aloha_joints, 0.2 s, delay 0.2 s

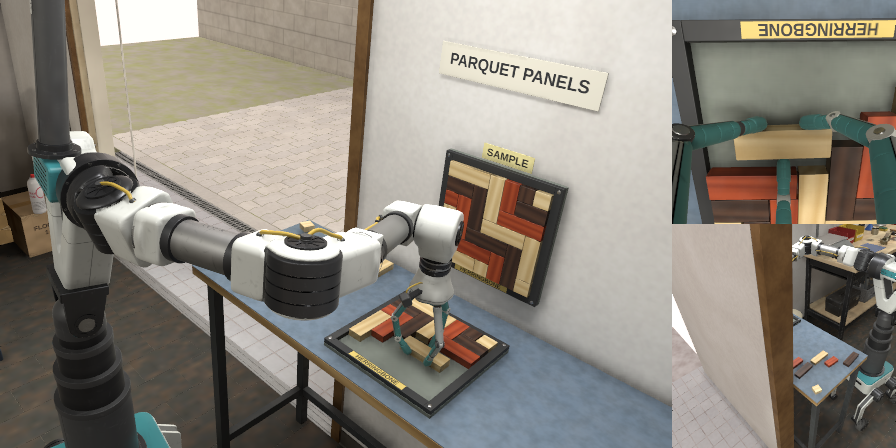R joints 114 72 -115 103 93 -79 -40, 556 -475 27, 1 1 -100, 36 93 2, 45, tips 0 -28 199, 24 12 199, -28 16 200. Torso joints 265. Base. Camera -162 -1114 797, 53 71 -46, 81 -58 5
[1.984, 1.263, -2.016, 1.800, 1.623, -1.379, -0.691, 0.26, 0.000, -0.028, 0.199, 0.024, 0.012, 0.199, -0.028, 0.016, 0.200, 0.265, 0.000, 0.000, 0.000]

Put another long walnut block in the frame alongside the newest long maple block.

[1.973, 1.394, -1.997, 1.944, 1.477, -1.216, -0.655, 0.32, 0.000, -0.034, 0.199, 0.030, 0.016, 0.199, -0.031, 0.018, 0.199, 0.265, 0.000, 0.000, 0.000]
